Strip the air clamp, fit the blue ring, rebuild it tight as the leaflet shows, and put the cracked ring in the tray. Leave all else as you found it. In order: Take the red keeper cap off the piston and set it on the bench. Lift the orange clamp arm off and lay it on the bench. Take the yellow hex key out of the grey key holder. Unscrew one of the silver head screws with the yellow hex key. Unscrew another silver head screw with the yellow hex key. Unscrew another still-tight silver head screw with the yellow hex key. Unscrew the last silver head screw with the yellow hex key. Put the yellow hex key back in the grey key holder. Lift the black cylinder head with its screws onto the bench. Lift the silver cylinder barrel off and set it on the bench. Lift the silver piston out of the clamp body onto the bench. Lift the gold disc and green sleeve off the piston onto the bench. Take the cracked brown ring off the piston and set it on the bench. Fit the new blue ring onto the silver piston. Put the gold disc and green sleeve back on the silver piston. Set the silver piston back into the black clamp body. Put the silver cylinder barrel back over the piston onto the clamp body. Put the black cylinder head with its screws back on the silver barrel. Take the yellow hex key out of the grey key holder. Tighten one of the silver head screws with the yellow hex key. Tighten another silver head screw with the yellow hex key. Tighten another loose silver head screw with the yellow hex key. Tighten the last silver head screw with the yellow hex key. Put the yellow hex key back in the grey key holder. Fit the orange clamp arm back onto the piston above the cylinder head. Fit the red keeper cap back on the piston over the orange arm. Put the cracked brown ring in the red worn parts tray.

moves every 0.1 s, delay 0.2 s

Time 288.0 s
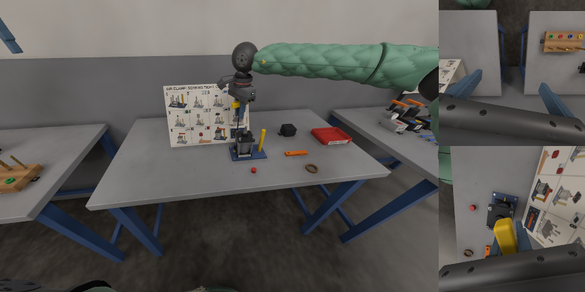C541 R523578388500600500430500571017e636524332 L352517365500600500401500511110e326484243

R501499499500444500500e495511506
R501498499500444500500
R500498498500447499500
R500499498500459500500
R500500499500472500500
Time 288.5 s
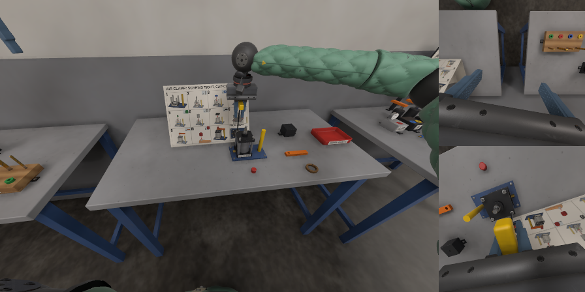C541 R522578388500600500405500470017e636530333 L352517365500600500401500511110e326484243

R501503499500486500500
R501505498
R501504498
hold
hold
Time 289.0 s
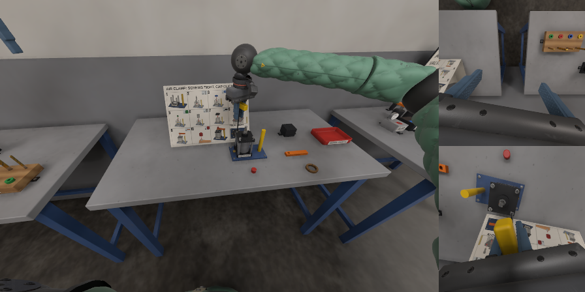C541 R522580388500600500416500446017e637532334 L352517365500600500401500511110e326484243

R501500499500504500500e497499502
R502500499500523500500e496497502
R502500499500543500500
R502500499499553500500e496493501
R502500499499556500500
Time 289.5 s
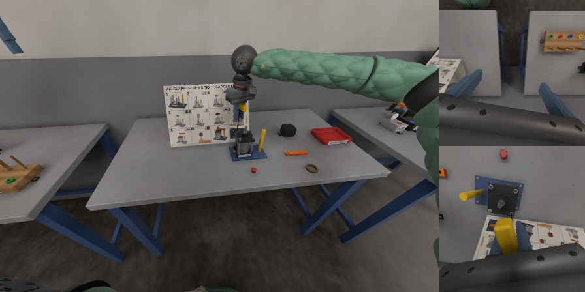C541 R522580388500600501403500475017e637531334 L352517365500600500401500511110e326484243

R502500498500556500500
R502500498500556499500e495491501
R502500498500556500500
R501500498500556500500e495490501
R501500498500556500500
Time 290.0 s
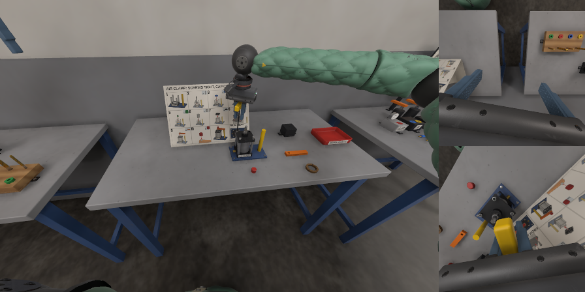C541 R522580388500600500428500569017e637525332 L352516365500600500401500511110e326484243

R501500498499555500500
R501500499500556500500e494490501
R501500498500556500500
R501500498500555500500e494488500
R501500498500555500500
